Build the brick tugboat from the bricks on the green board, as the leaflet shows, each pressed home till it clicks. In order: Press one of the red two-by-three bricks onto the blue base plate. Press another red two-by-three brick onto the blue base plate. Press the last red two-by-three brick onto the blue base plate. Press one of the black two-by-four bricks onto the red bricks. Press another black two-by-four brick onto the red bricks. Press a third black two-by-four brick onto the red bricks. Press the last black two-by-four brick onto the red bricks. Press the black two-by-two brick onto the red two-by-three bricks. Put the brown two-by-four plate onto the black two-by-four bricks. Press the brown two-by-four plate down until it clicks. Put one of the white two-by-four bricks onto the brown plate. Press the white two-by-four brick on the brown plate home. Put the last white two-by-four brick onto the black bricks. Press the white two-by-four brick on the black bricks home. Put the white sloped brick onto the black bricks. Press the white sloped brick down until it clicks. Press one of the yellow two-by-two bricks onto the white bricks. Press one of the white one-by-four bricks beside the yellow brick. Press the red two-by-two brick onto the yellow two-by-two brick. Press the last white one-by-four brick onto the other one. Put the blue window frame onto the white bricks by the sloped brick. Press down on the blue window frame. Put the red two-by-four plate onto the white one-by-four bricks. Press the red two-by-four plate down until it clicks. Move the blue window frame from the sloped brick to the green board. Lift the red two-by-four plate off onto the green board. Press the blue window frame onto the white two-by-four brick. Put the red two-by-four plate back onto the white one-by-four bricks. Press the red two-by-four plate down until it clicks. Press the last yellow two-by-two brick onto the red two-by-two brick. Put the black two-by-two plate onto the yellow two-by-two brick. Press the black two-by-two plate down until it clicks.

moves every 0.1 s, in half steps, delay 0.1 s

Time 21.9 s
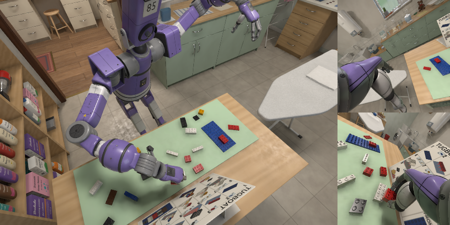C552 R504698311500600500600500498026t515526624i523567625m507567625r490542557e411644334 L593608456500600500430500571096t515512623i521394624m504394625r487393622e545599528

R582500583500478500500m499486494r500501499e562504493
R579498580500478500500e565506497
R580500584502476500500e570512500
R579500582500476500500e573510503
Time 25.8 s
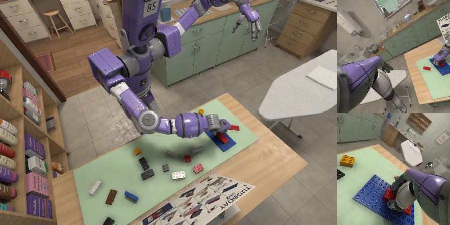C552 R565708373500600500584500555026t516526624i524567625m507567625r490543556e473653354 L593608456500600500430500571096t515512623i521394624m504394625r487393622e545599528

R498516499
R500526498
R498532499
R498532499
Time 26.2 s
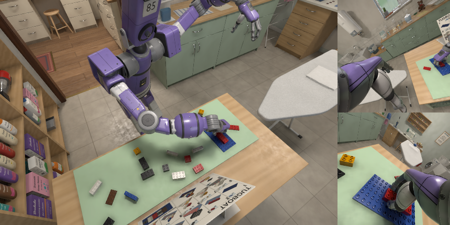C552 R565709373501600500584499555025t516526624i524566625m507566624r490543556e473654355 L593608456500600500430500571096t515512623i521394624m504394625r487393622e545599528

R498526499
R498514499
R498504499
R498504499
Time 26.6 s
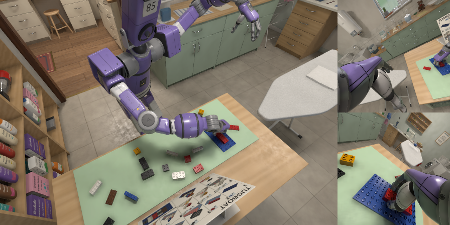C552 R565709373500600500584500555025t516526624i524566625m507566624r490543556e473654354 L593608456500600500430500571096t515512623i521394624m504394625r487393622e545600528

R498504499
hold
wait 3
Li501500500r500508501
Li502500500m501500500r500538496
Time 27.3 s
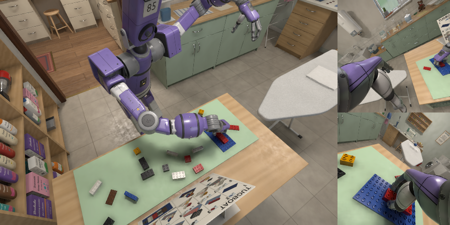C552 R565709373500600500584500555025t516526624i524567625m507567625r490543556e473654354 L593608456500600500430500571096t515512623i521394624m504394625r487393622e545599528

Li502500500m502500500r502563471
Lr502553451
Lr503526455
Lr501504474
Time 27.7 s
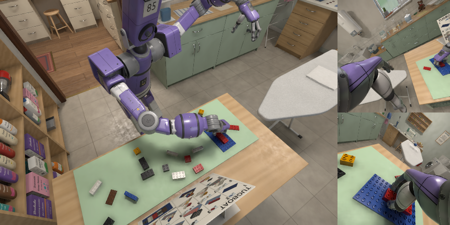C552 R565709373500600500584500555025t516526624i524567625m507567625r490543556e473654354 L593608456500600500430500571096t515512623i523394624m506394625r489459584e545599528

hold
Lr500499495
Rt501515496i499493498m499493498
R500502498t500501500i500499500m500499500
